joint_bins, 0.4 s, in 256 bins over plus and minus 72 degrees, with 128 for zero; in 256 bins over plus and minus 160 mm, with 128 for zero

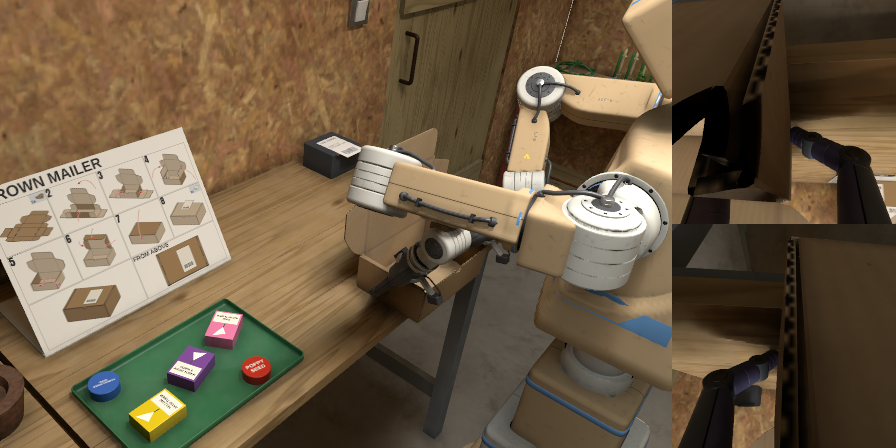R joints 90 -7 -135 110 -71 -53 126, 405 -124 821, 67 0 -74, -1 100 0, 3, tips 0 -11 144, 0 8 144. L joints 88 10 -121 110 -58 -47 93, 415 109 828, 56 -11 -82, 7 99 -8, 13, tips 0 12 142, 0 -18 144. Torso joints 507. Base. Camera -100 959 1603, 51 -67 -54, -76 -64 8

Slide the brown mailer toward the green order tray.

128 128 128 128 128 128 128 0 128 128 128 128 128 128 128 146 123 134 165 128 93 0 128 121 125 128 134 126 128 128 128 128
